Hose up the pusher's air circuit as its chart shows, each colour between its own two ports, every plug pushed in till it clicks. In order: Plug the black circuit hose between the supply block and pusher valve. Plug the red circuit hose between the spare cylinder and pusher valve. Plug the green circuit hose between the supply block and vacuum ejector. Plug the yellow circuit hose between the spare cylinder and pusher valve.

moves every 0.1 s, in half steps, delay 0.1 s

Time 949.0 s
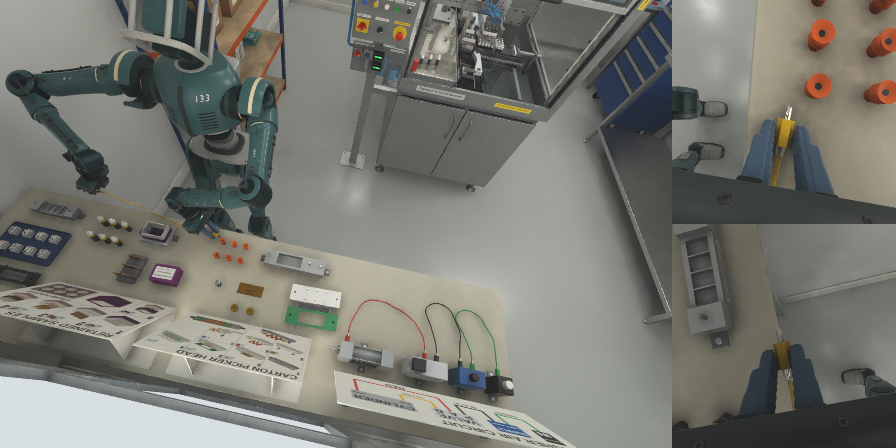C559 R294757425457590508518500598015e267680469 L408772392538592487467500406015e457693388

hold
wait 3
R502486498 L498476500
R503470495e500484498 L496448501
R505456493 L493422504
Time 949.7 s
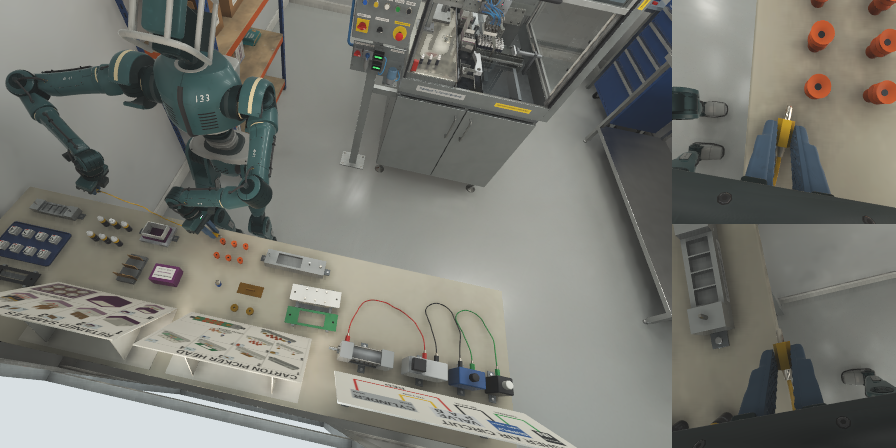C559 R294755424457590508518500598015e267679469 L408769392538592487467500406015e457690388

R509448492 L493406504
R514440489500496500500 L496390501500504500500e509438494
R522438479500488500500 L504388497500512500500
R546448462498468498500 L523410483500528500500e531412502
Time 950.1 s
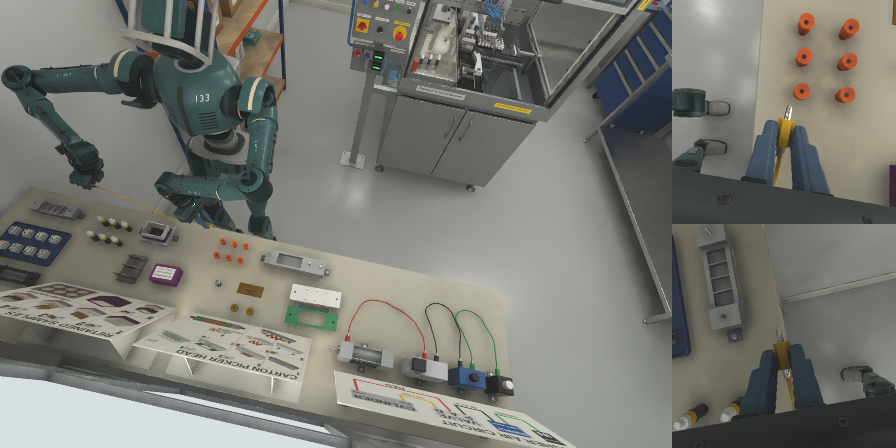C559 R296743422457590507516500599015e267674467 L407748392537592485464500407015e460678387

R568460450498448498500 L543438469500546498500e555420508
R580470443498438498500 L556462462502556498500
R584480441498434498500 L559478460502560498500
R584488441498432498500 L559488458500562498500
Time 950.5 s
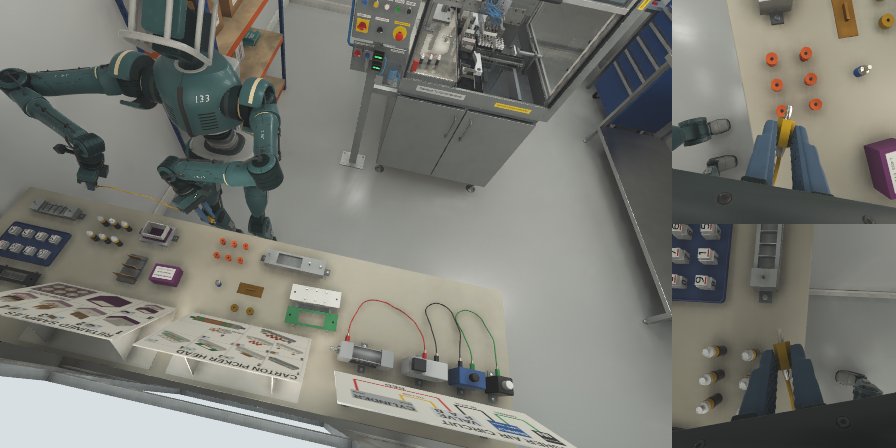C559 R311735411459590489478502597015e271672455 L417736386531592474435501424015e475666390

R584488442498434498500e526484444 L559488458500562498500
R587486444497434496500e527482450 L559486460500560498500
R587486444495434497500e528486456 L558486462500560500500e600502553
R589486444495432497500 L558486462500562500500e605510565
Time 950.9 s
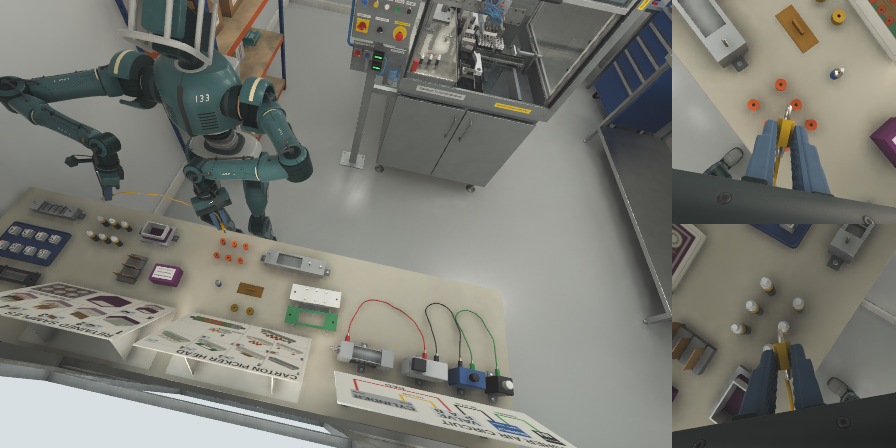C559 R330733399471591469433504574015e278669443 L429733377517591463408501461015e496665399

R585486446497436496500 L556486462500560498500
R578486452498442498500 L552488465500554498500
R568488460498450498500 L544490473500546498500
R553492469498460498500 L535492479500538498500
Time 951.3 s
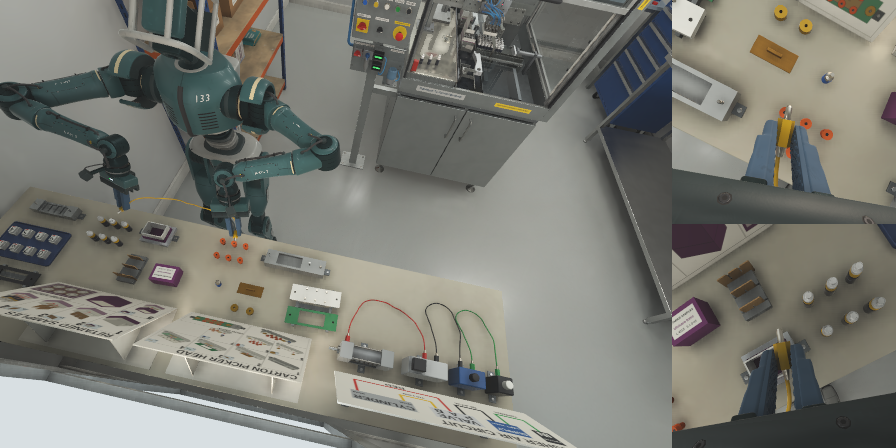C559 R347730388489590458407506537015e284667435 L441730369501591459400502502015e513667413

R537496478498470498500 L526494485500528500500
R518498488500484498500 L513496491500514500500
hold
hold
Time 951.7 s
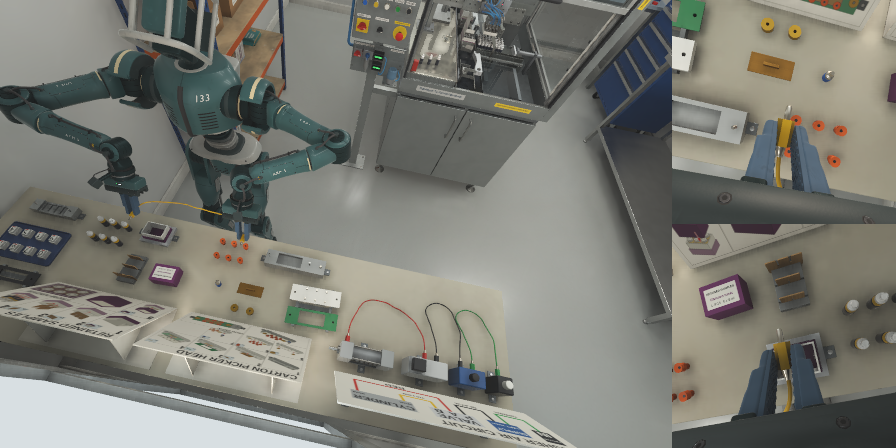C559 R354729384498590456402507519015e286667434 L445729367494591460402502519015e517668418

hold
hold
B500501500
B500503500
B501505500
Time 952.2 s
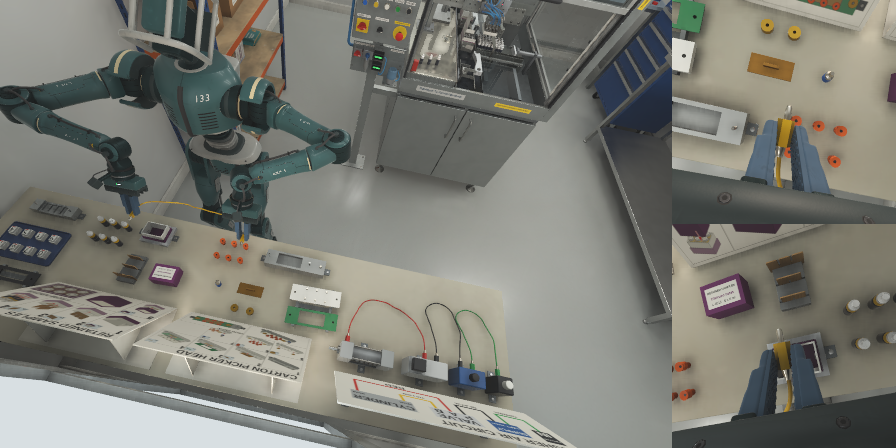C559 R354729384498590456402508520015e286667434 L445729367494591460402502519015e518668418

B502507500
B502509500
B502512500
B502514500
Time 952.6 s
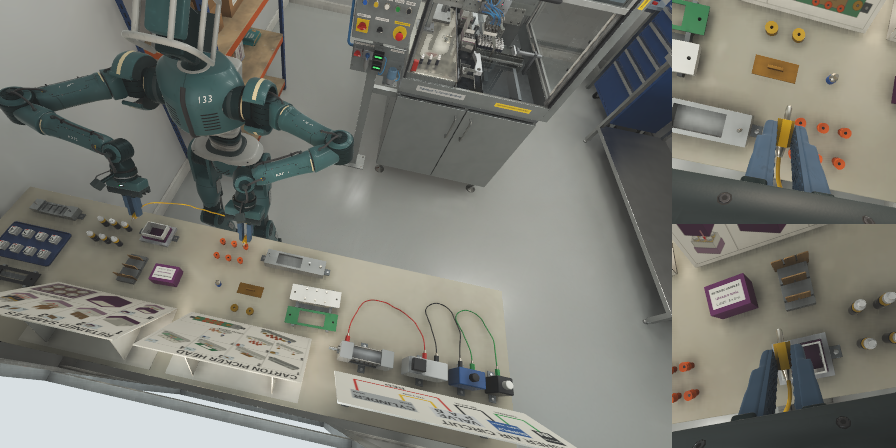C559 R357729383498590456402508520015e290667432 L448729365494591460402502519015e521668416

R502498500 B502516500
B503517500
B503519500
B503521500
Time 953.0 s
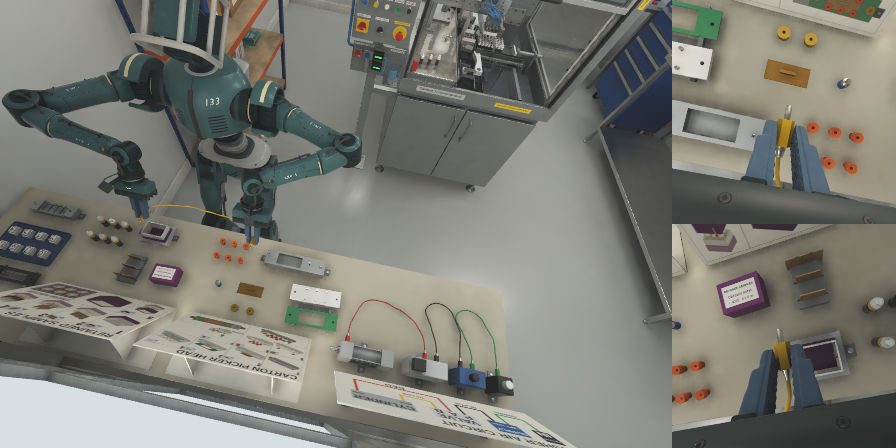C559 R364729381498590456402508520015e297667429 L455729363494591460402502519015e528668414

B504523500
B505525500
B505527500
B504529499
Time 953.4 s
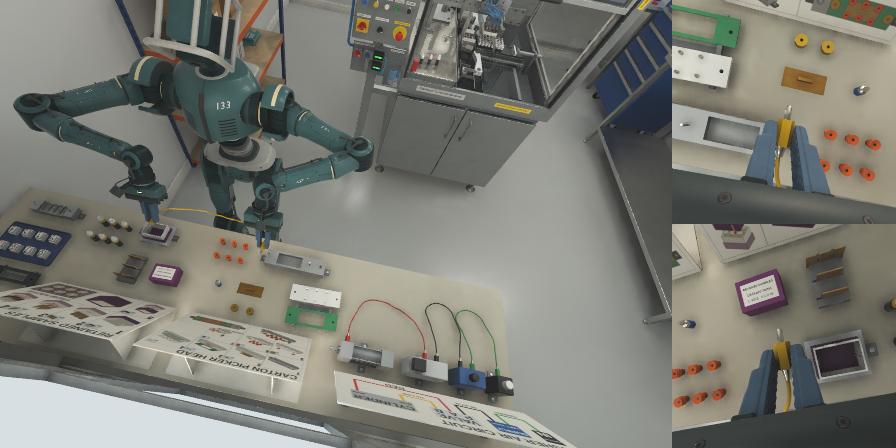C559 R374729377498590456402508520015e307667426 L465729359494591460402502519015e538668410

B504529499
B505531500
L500500500 B506532500
B506534500
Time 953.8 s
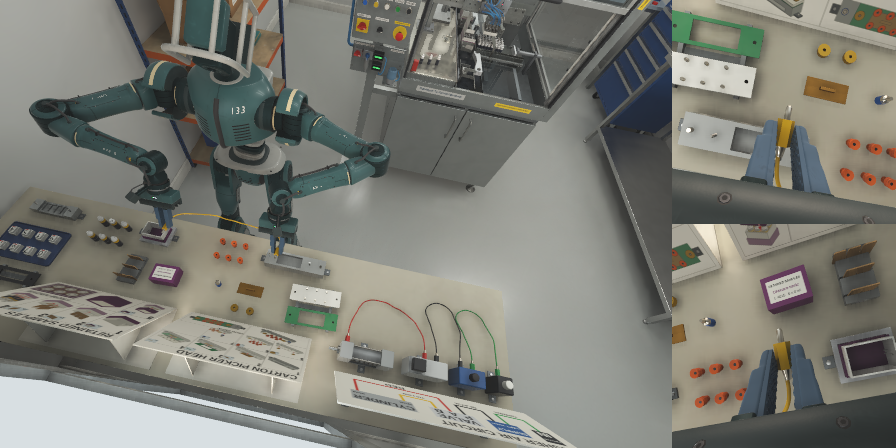C559 R386729373498590456402508520015e319667421 L477729355494591460402502519015e551668405

B506535500
B506536500
B506536500
B506537500
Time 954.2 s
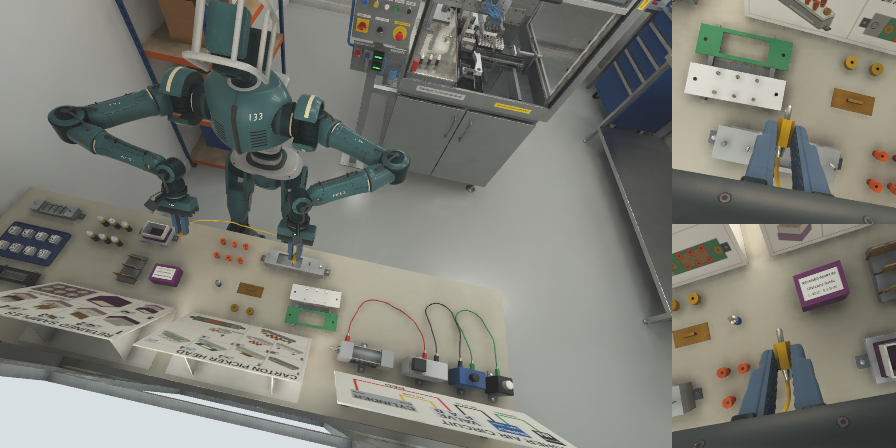C559 R401729367498590456402508520015e334667416 L492729349494591460402502519015e566668400

B506538500
B506539499
B506540499
B507541500
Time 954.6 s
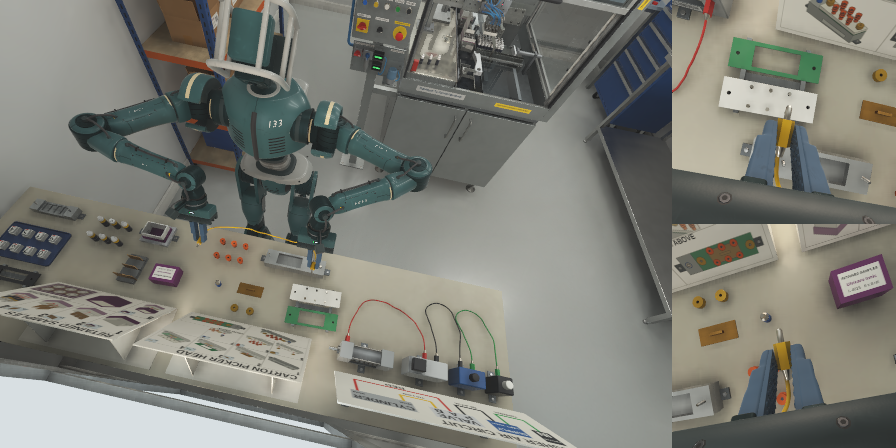C559 R417729362498590456402508520015e350667410 L508729343494591460402502519015e582668394

B507540500
B507540500
B507540500
B507541500
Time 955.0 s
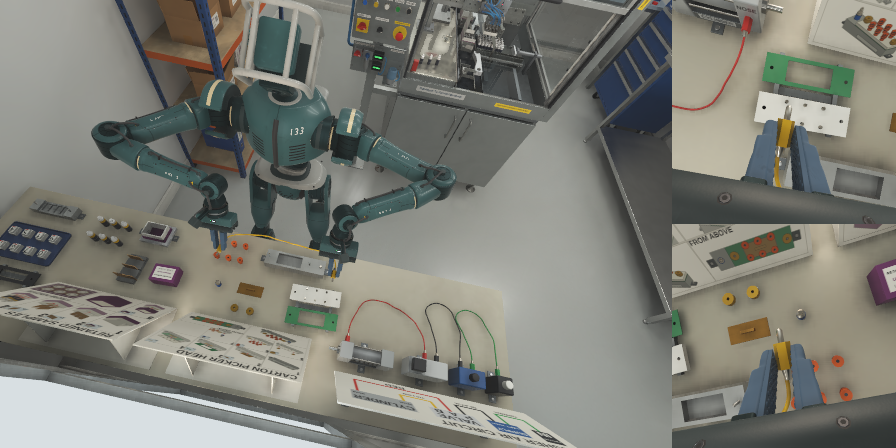C559 R433729355498590456402508520015e367667404 L524729337494591460402502519015e599668388

B507541500
B506541499
B506540499
B506540500
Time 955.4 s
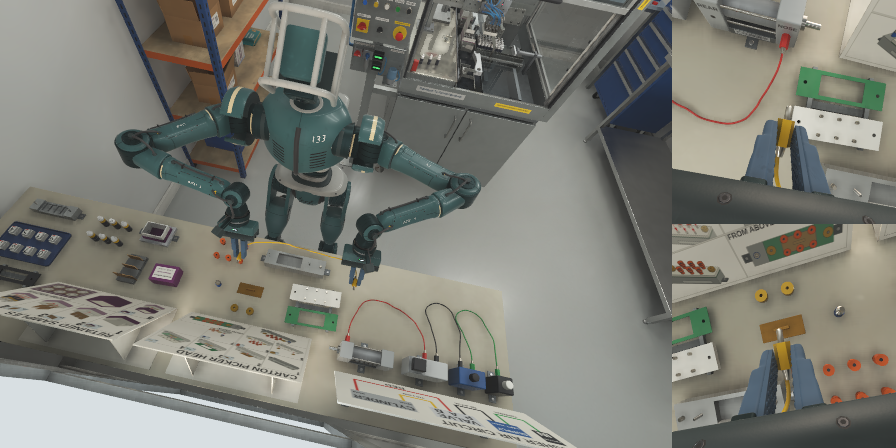C559 R450729349498590456402508520015e384667398 L541729331494591460402502519015e615668381

B507539500
B507539500
B506538500
B506537500
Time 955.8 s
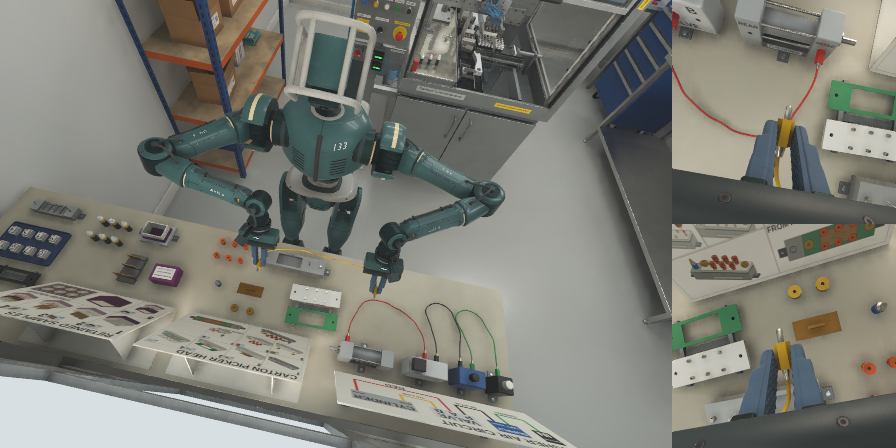C559 R466729343498590456402508520015e400667392 L557729325494591460402502519015e631668376

B506536500
B506534500
B506533500
B505532499
